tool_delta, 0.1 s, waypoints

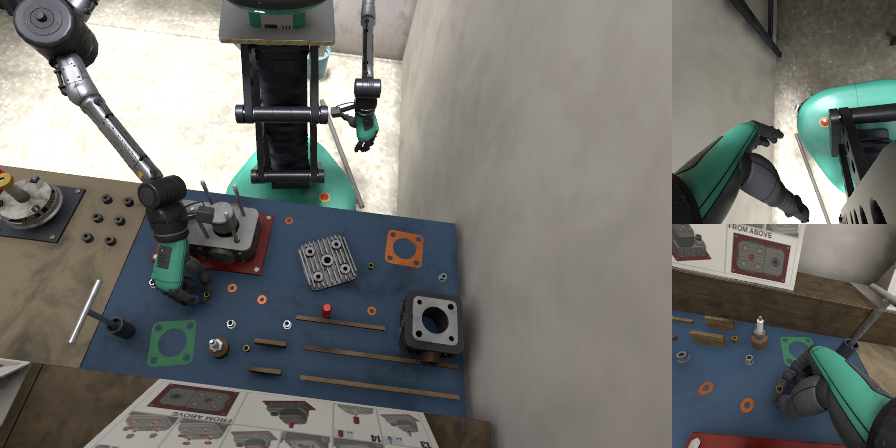R -222 726 231, 40 91 -15, -36 1 -93, 2, tips 15 34 125, 16 58 126, 7 44 72, -10 40 64, -21 39 58. L 104 886 831, -30 76 58, -47 -65 60, 96, tips 15 12 123, 21 -106 124, 4 -106 125, -13 -107 122, -28 -104 102. Base. Camera 1522, 5 87 48, 100 -6 0

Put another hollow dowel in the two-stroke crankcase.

R502500496500500499498t500502499i500497499m500500500r500500500l500500500 L500499501501500500500 B499500499
